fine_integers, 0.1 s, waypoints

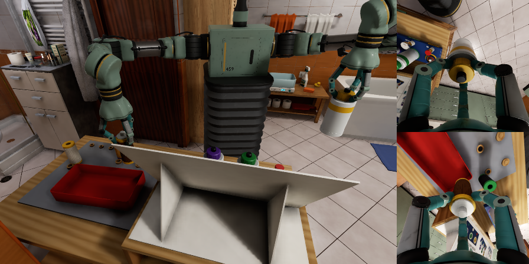R 494 -440 242, 0 1 -100, -27 96 1, 37, tips 0 -26 145, 23 13 145, -23 13 145. L 420 298 353, -1 0 -100, -56 83 1, 38, tips 0 25 145, 24 -15 146, -25 -13 146. Base. Camera 1042 -192 626, -83 0 -55, 1 100 -2
49393,-44036,24169,-4202,31118,114,3725,0,-2643,14513,2308,1323,14535,-2331,1333,14532,42015,29781,35338,9196,-29974,-55,3756,0,2466,14508,2400,-1454,14575,-2460,-1254,14574,0,0,0

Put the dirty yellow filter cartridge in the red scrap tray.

48520,-49067,22927,-4050,31143,-47,2266,0,-538,13512,-469,-116,12936,490,-248,12889,41999,29836,35384,9066,-30017,-44,2291,100,-436,12910,-1988,750,10979,1843,653,11468,-21,4,-4
